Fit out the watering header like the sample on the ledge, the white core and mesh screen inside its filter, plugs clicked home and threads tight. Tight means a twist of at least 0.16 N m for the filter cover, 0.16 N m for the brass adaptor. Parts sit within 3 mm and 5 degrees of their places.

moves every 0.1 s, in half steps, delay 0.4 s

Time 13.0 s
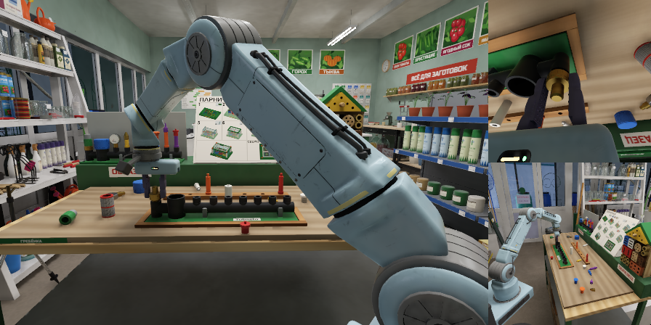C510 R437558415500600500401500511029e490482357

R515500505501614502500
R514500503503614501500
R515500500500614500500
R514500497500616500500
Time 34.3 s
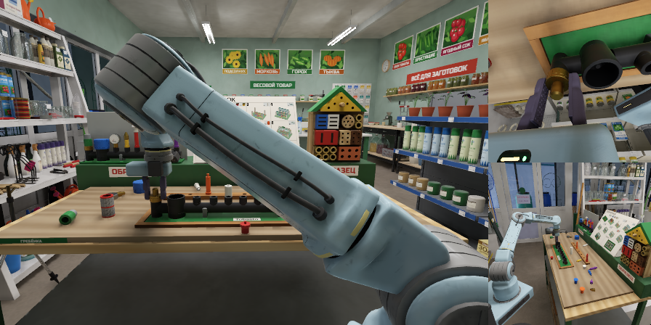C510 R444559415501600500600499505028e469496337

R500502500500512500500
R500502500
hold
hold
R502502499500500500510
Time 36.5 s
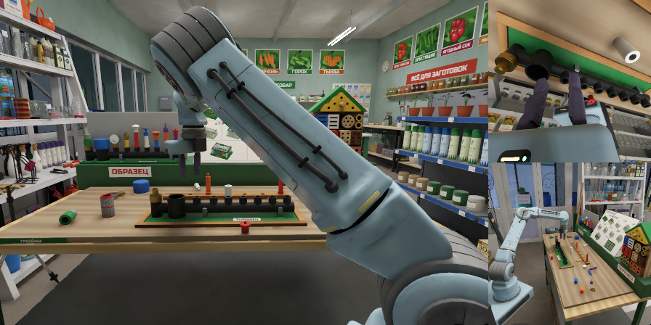C510 R467546429500600501576499565030e483484349

R529522519500470500500
R514522509500484500500
R503514503500494500500
hold
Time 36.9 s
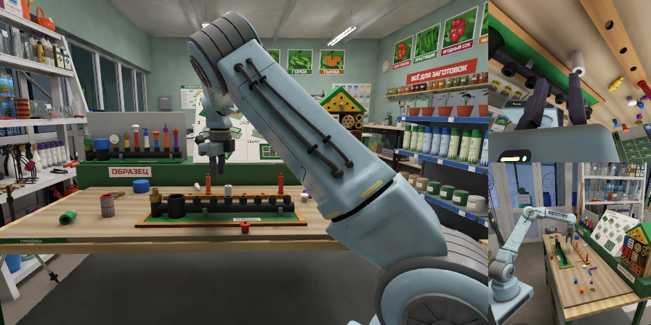C510 R483549440501600500543500590030e493482360

hold
hold
R502510499
R506522498499502498500
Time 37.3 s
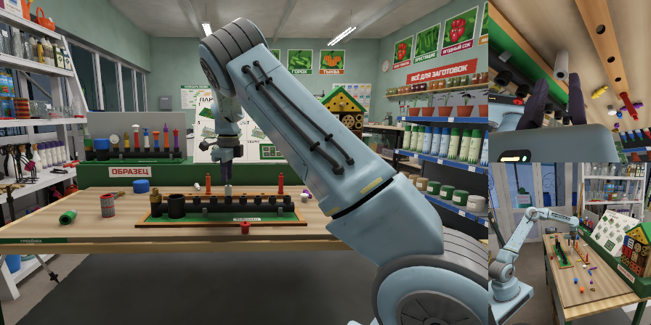C510 R487553443500600500529500596030e495482364

R506530498
R502532499
R500526500
R499516498
R500508496
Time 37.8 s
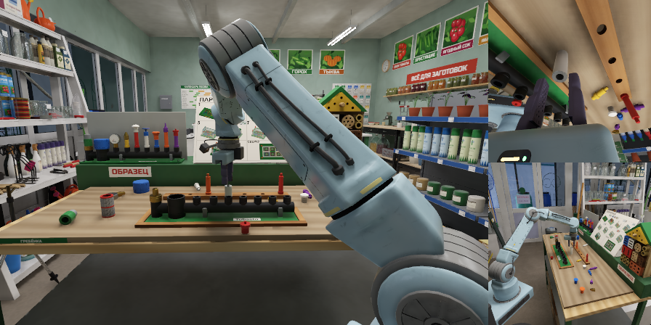C510 R487555443501600500529500596030e495483364

R498502494
hold
hold
R500500500500500500480
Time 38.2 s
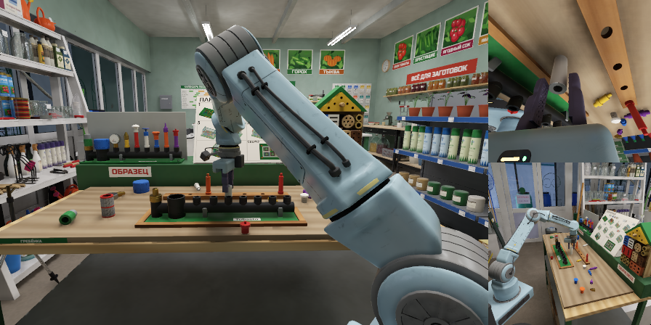C510 R488561443501600500530500595030e493484365

hold
hold
hold
hold
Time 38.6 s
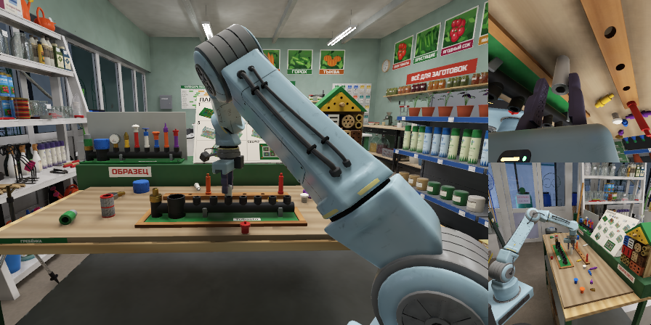C510 R488561442501600500530500595030e493484364

hold
hold
hold
R493482494500498500500
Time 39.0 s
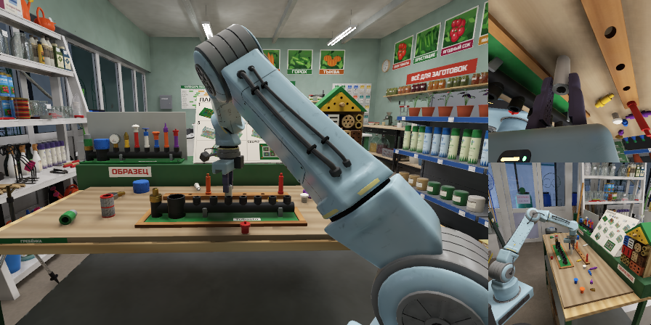C510 R487561442501600500530500596020e493484364

R482464488500496500500
R460454470500490500500
R438452458498484501500
R429452450500480500500
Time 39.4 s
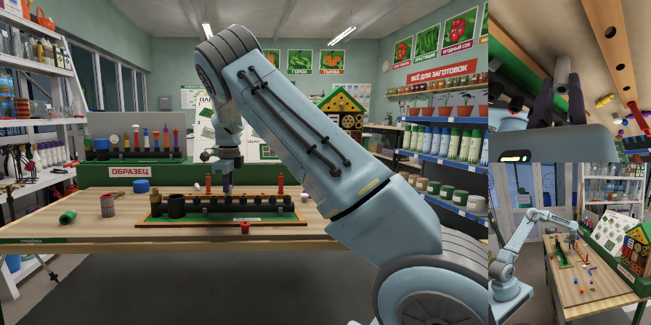C510 R487561442501600500530500596020e493484364

R426456449500478500500
R424460448501476502500
R421464447501476502500
R430476452500480500500
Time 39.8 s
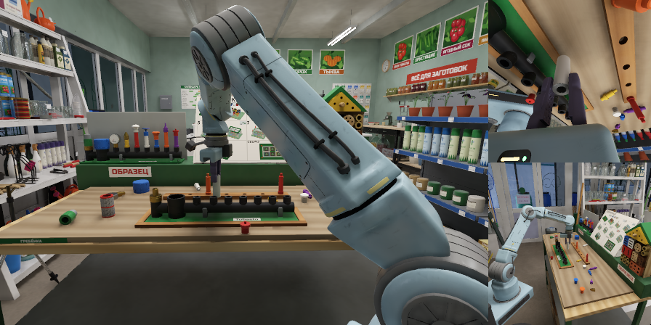C510 R477550434501600500520500598020e493480358

R442490461500484500500
R462508474500490500500
R482516488
R495514498
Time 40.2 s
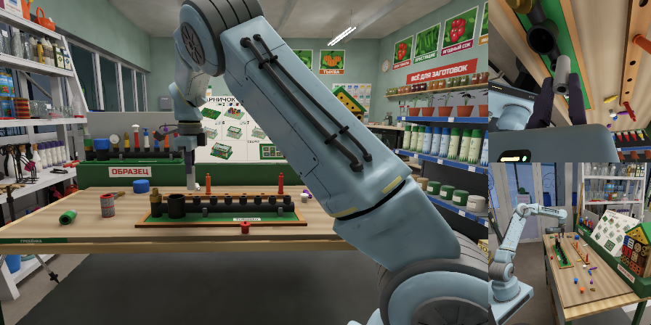C510 R461542423500600501503499600020e492476348

hold
hold
hold
R502506499
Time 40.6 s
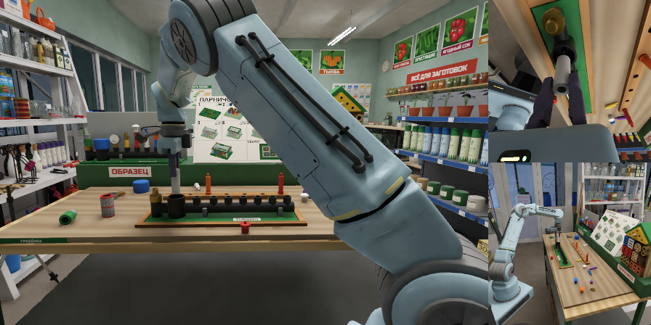C510 R454543418500600501497499600020e489476345

R502516499499500498500
R500528500
R498536501
R500532500
R500526500
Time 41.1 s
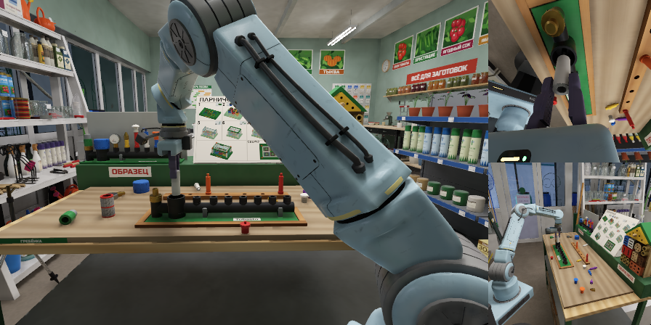C510 R454545418500600501497499600020e489477345

R499520498
R500518500
R500514500
R500510500
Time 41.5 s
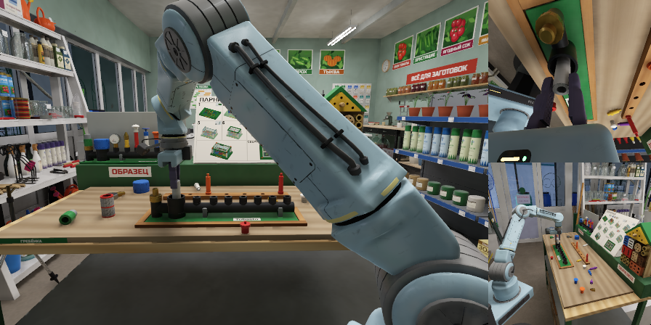C510 R454552418501600500497500600020e487479345

hold
R500502500
hold
hold
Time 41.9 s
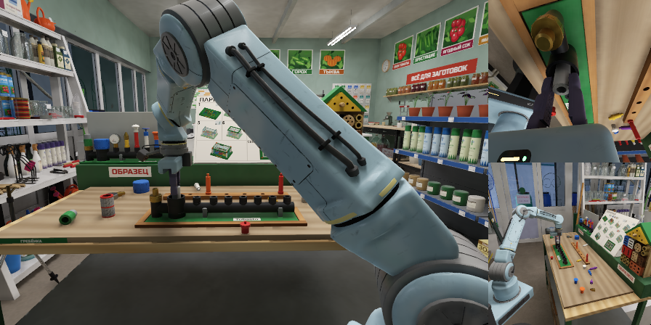C510 R454555418501600500497500600020e486480346

R500500500500500500510
R501500502500500500507
R501500504
R500496506
R500476504500498500500
R500458500500492500500
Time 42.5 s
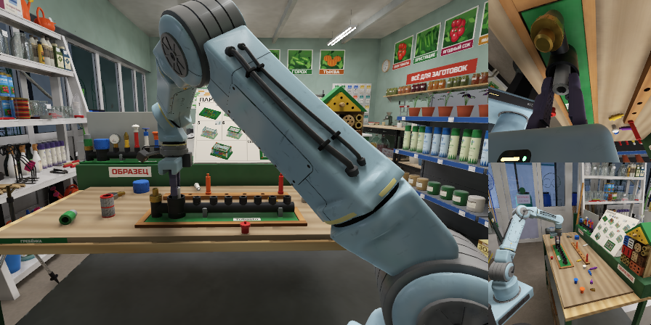C510 R454556418501600500497500600020e485480346

R497462499500472500500
R491480499498448501500
R486490501498438501500
R481492501500434500513
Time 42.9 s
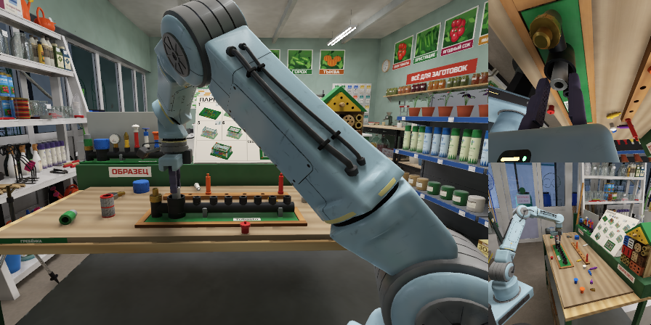C510 R454552418501600500495500600027e486480346

R476494499500434500500
R473496498500434500500
R473496498500436500500
R471498498500434500500
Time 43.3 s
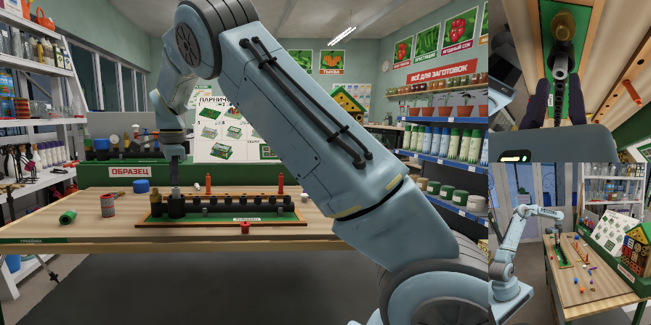C510 R452547418501600500458501591027e490477348

R468500500500436500500
R467502498500436500500
R464502497498434501500
R465502499498434501500
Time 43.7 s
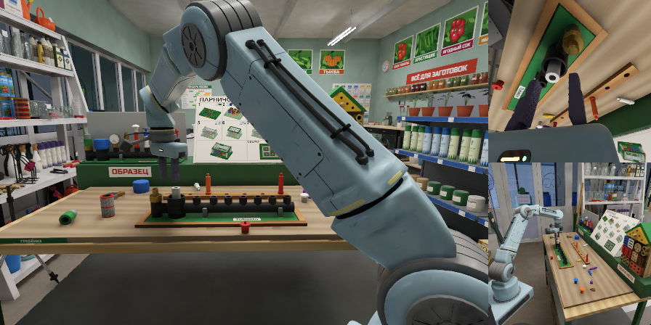C510 R446546418501600500419501559040e491478351

R465504499500434500500
R463504497501434502500
R463504497500436500500
R463504499500436500500
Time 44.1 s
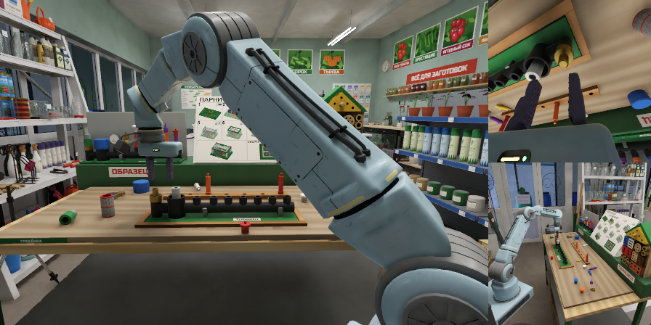C510 R438547417501600499401501513040e490481355

R463506499500434500500
R463506497500434500500
R463506497499434503500
R463506499499434503500
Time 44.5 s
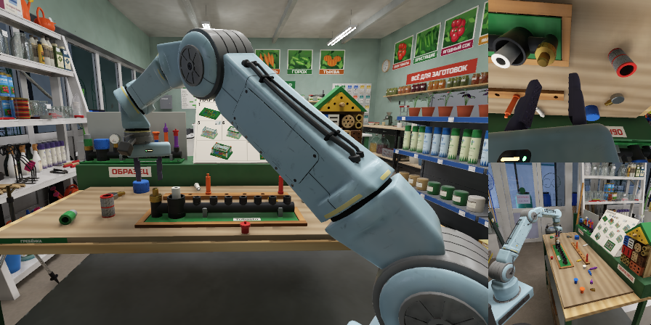C510 R430547417501600500407501464040e488485359

R465508499500434500500
R463510497500436500500
R464510497500436500500
R467510498501434502500
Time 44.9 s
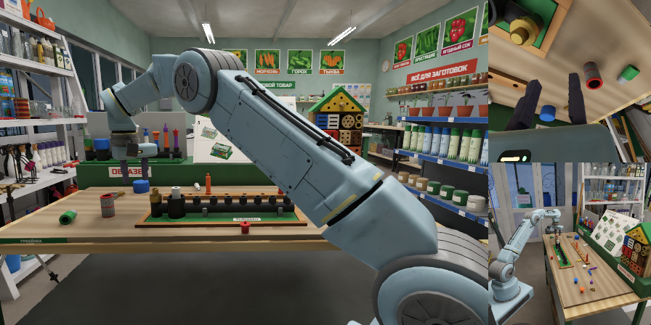C510 R422549416500600499436500423040e485491363

R467510498501434502500
R470512499500436500500
R474514499500442500500
R480514499500452500500
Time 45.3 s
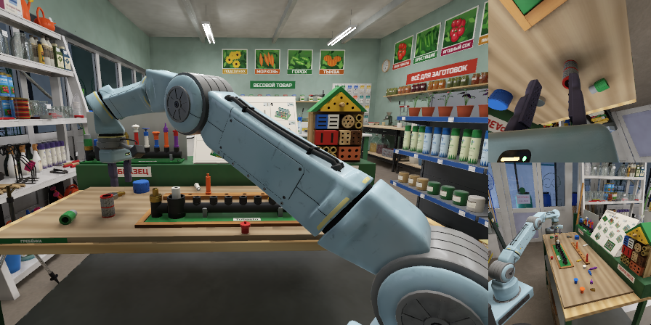C510 R415551416501600500480500402040e480500366

R489514500500468500500
R496516500498482501500
R500508500
R501502502500498500500
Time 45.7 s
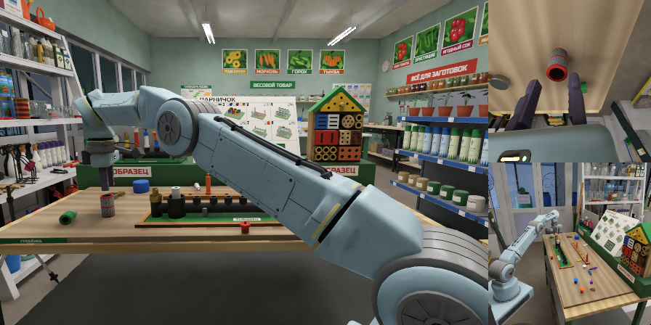C510 R408553415500600500526500404040e475510368

R500500500
hold
R500502500
R501508502501502502500
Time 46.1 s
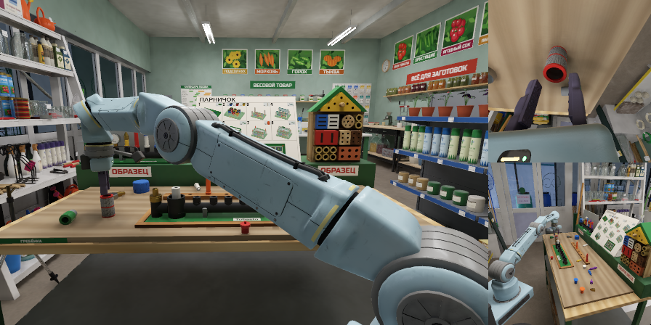C510 R408556415500600499538499408040e474513369

R503516503
R503520503
R500524500
R499520498
R500512500
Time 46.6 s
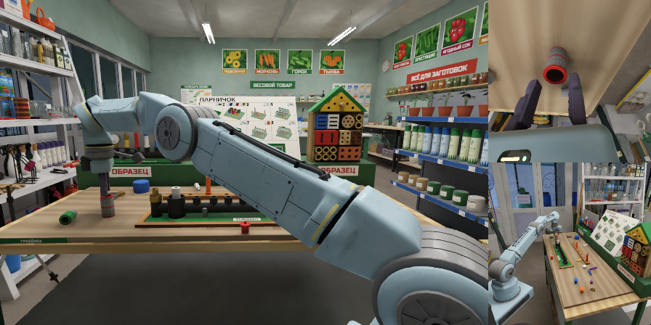C510 R408557415500600500538500407040e474512369

R497506503
R498502505
hold
R501500502
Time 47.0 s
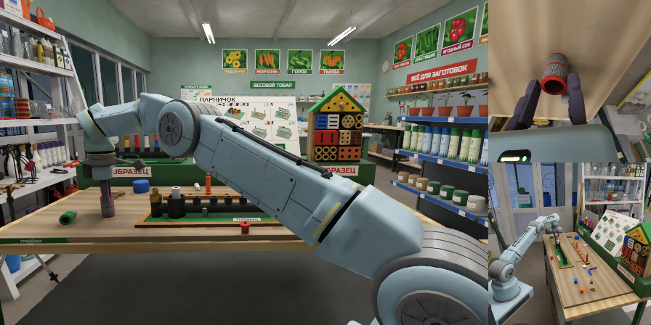C510 R408562415500600500538500407040e475511369

R498500501500500500489
hold
R500500500
hold
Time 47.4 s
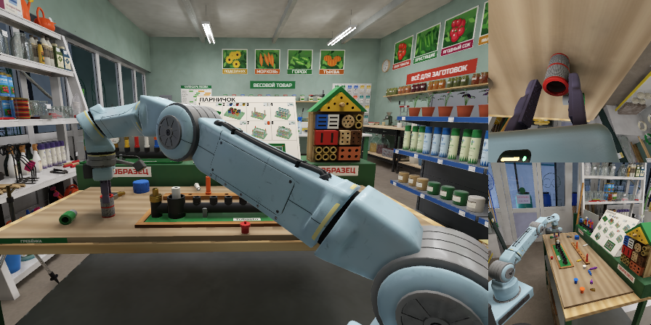C510 R408562416500600500538500407040e475512369

hold
R500500500500500500497
hold
hold
R508480499
